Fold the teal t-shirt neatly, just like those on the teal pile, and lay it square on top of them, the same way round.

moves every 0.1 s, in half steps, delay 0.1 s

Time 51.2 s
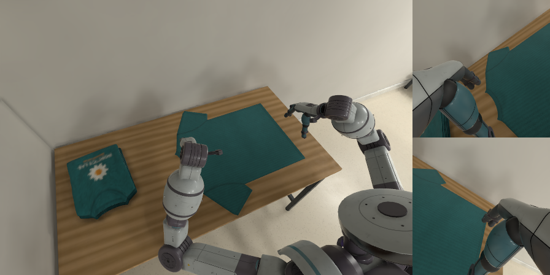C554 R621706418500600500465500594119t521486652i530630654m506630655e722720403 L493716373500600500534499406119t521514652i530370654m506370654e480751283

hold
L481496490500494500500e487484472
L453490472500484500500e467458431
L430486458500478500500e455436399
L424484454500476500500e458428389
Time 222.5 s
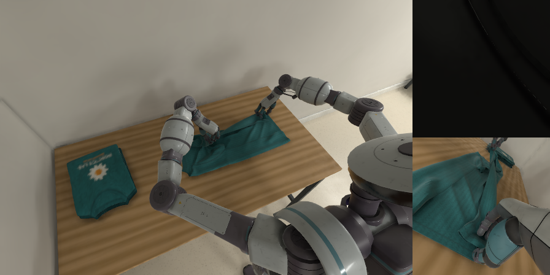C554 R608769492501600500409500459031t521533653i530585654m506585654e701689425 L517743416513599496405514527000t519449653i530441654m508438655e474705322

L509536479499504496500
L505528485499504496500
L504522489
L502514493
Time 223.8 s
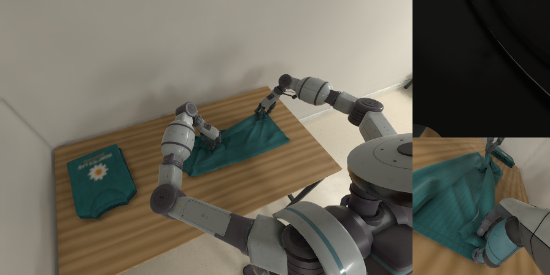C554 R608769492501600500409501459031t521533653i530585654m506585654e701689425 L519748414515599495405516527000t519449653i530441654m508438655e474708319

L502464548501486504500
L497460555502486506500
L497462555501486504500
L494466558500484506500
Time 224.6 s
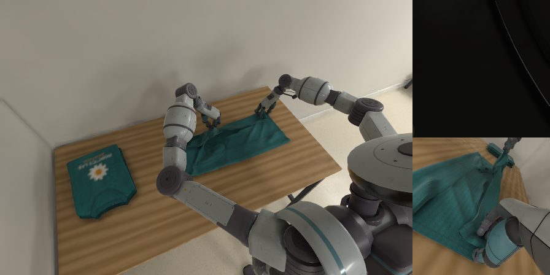C554 R608769492501600500409501459031t521533653i530585654m506585654e701689425 L517734436509600498401509508000t519449653i530441654m508438655e480699335

L484476561502484506500e519472541
L484478561502484506500e521470543
L482480562501486507500
L481484561501486507500
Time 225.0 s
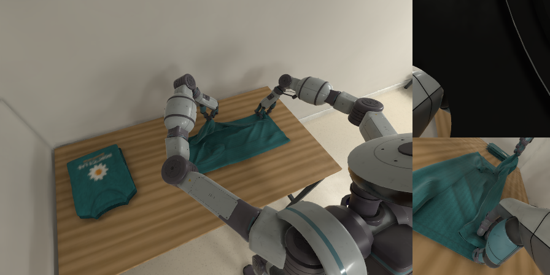C554 R608769492501600500409501459031t521533653i530585654m506585654e701688425 L514729449506600499400506497000t519449653i530441654m508438655e484693343

L481488561502486506500
L480492554502486506500
L484496546502488506500
L487498534501492504500
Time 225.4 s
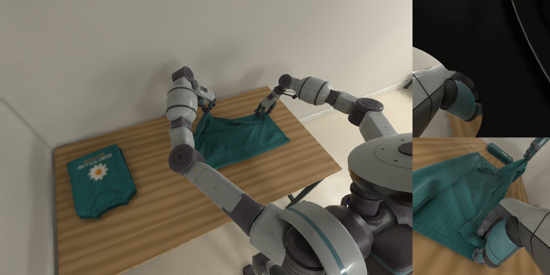C554 R608769492501600500409501459031t521533653i530585654m506585654e701688425 L510727460502600499401502488000t519449653i530441654m508438655e490688352

L491498523501496504500
L495500512
L498502504501498502500
hold
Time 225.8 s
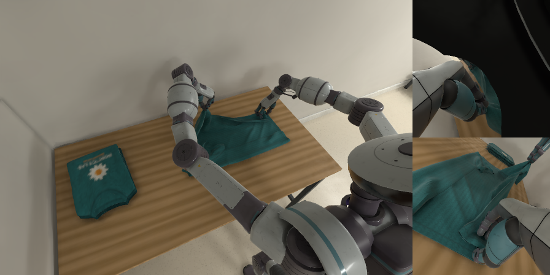C554 R608769492501600500409500459031t521533653i530585654m506585654e701688425 L509727464500600500401500485000t519449653i530441654m508438655e494685357

hold
hold
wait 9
L502500496
L505500488
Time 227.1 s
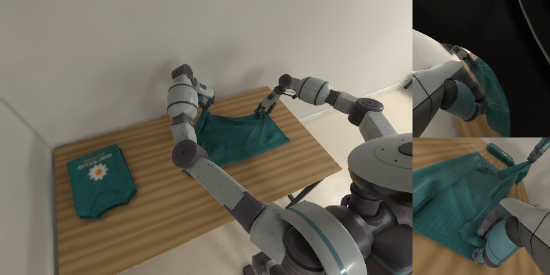C554 R608769492501600500409501459031t521533653i530585654m506585654e701689425 L509727464500600500401500484000t519449653i530441654m508438655e494685356

L509502479500502497500
L512504471e475514471
L516506463500502497500e469518464
L518506456500502497500e466522458
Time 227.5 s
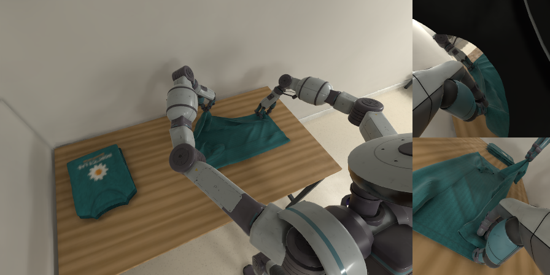C554 R608769492501600500409500459031t521533653i530585654m506585654e701689425 L510727461501600500401501485000t519449653i530441654m508438655e490688352

L521510451500504494500
L521512451
L520518449499504496500
L521520451499504496500
